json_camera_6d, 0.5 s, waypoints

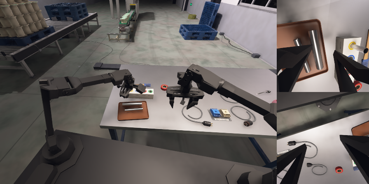R 203 70 575, 4 71 70, -99 -6 11, 66. L -76 19 806, -8 56 83, 35 -76 55, 42. Camera 664, 0 -75 -67
{"right": {"position": [0.203, 0.070, 0.575], "rotation": [-0.124, 0.697, -0.707, -0.992, -0.060, 0.115], "gripper": 0.066}, "left": {"position": [-0.076, 0.019, 0.806], "rotation": [-0.935, -0.327, 0.135, 0.346, -0.763, 0.547], "gripper": 0.042}}

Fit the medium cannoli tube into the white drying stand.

{"right": {"position": [0.203, 0.070, 0.575], "rotation": [-0.124, 0.696, -0.707, -0.992, -0.060, 0.115], "gripper": 0.066}, "left": {"position": [-0.092, 0.059, 0.785], "rotation": [-0.940, 0.182, 0.288, 0.056, -0.751, 0.658], "gripper": 0.042}}
